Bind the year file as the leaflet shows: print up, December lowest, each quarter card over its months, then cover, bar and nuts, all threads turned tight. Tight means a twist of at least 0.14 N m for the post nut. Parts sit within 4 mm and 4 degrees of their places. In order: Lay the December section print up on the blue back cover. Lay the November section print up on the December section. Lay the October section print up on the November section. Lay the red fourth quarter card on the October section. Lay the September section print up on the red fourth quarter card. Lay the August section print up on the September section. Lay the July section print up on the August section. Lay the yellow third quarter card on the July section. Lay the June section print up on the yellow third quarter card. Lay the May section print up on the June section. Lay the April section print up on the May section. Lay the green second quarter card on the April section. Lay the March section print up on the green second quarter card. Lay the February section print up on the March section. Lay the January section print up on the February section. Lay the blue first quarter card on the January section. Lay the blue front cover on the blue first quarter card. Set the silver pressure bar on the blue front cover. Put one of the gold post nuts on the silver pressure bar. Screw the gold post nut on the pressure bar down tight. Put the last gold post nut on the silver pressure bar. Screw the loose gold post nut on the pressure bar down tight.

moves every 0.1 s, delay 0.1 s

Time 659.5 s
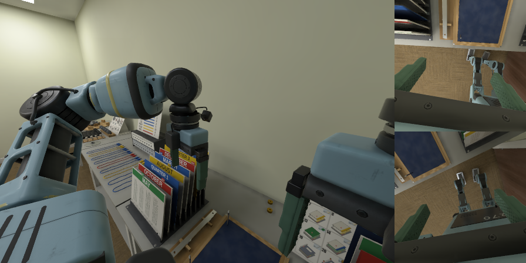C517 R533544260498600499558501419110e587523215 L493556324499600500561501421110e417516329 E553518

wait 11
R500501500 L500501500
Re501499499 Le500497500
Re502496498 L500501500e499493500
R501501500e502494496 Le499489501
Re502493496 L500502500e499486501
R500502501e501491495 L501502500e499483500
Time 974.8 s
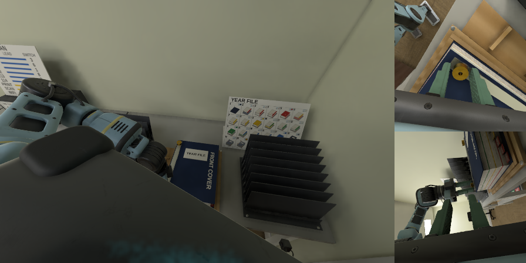C545 R528632272432502573502600500029e568620155 L464646310500600500455500589033e400551324 E530545

L501500501499441500500
L500500500499440500500
L500500500499440500500e496505496
L500500500499440500500
L500500500499441500500
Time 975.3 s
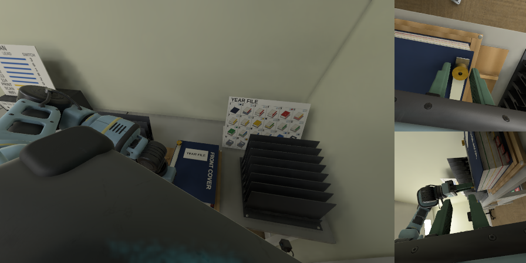C545 R528632272432502573503600500029e568620155 L465646311500600500400500499033e398555322 E530545

L500501500499440501500
L500500501499440500500e498504498
L500500500499441500500
L500500500499441500500
L500500500499440500500
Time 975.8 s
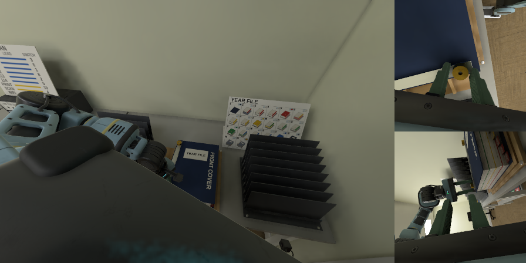C545 R528632272432502573503600500029e568620155 L464646310500600500458500409033e396558320 E530545

L500500500499440500500e498504498
L501500499499440500500
L501500500499441500500
L500500500498440500500
L499500500498440500500e498502498
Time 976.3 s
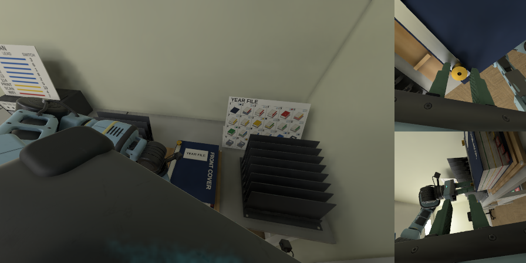C545 R528632272432502573503600500029e568620155 L464646310500600500563500423033e394561318 E530545

L500500500499440500500
L501500500499441500500
L500500500499440500500
L499500500499440500500e498502497
L500500500499440500500
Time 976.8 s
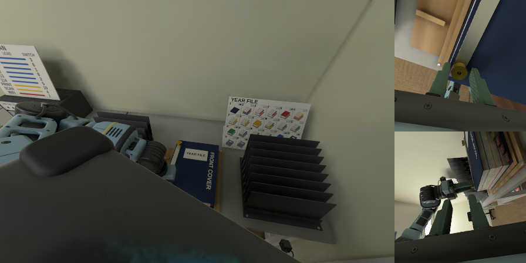C545 R528632272432502573503600500029e568620155 L464646310500600500597500524033e394563317 E530545

L501500500499443500467
L500501499499463500500
L500500500500486499500
hold
hold
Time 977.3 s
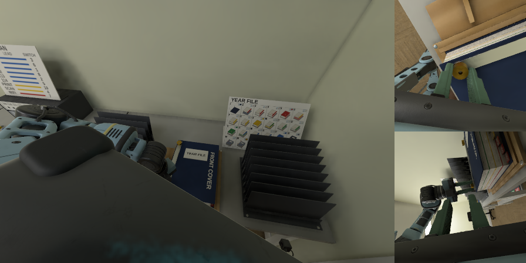C545 R528633272432502573503600500029e568620155 L464646310500600500569500572025e393565316 E530545

L500500501500501500500
hold
hold
L501500501501525500500
L501500501501550500500e503494505
L501500501501560499500
